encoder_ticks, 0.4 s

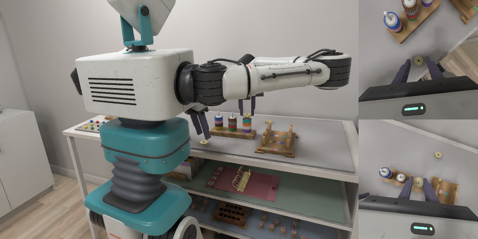R joints 91 58 -91 123 -114 71 -125, 499 -197 124, 49 13 -86, 26 -97 0, 34. L joints 104 7 -109 115 -100 66 -99, 357 -50 57, 22 -13 -97, -50 -86 0, 53. Torso joints 362. Base. Camera -515 -503 476, 79 52 -33, 52 -85 -9
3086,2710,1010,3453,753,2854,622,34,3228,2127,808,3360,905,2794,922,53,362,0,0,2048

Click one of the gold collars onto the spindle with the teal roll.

3051,2709,993,3447,710,2826,631,0,3226,2127,808,3355,907,2793,917,53,362,0,0,2048
